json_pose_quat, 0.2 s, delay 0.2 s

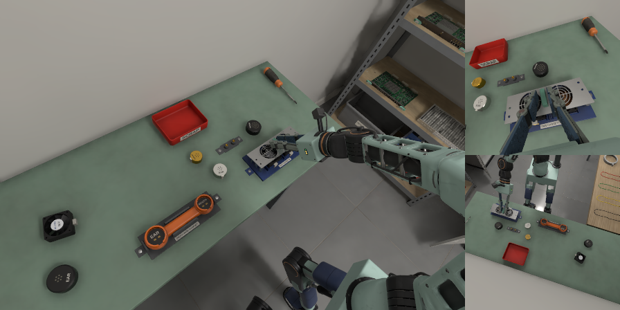R 509 -181 68, 65 -8 -75, -11 -99 0, 24. Base. Camera 366 335 722, 27 -47 -84, -71 -68 15
{"arm": {"position": [0.509, -0.181, 0.068], "rotation": [0.021, 0.935, -0.053, 0.350], "gripper": 0.024}, "base": [0.000, 0.000, 0.000]}

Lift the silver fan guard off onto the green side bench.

{"arm": {"position": [0.508, -0.181, 0.068], "gripper": 0.000}}
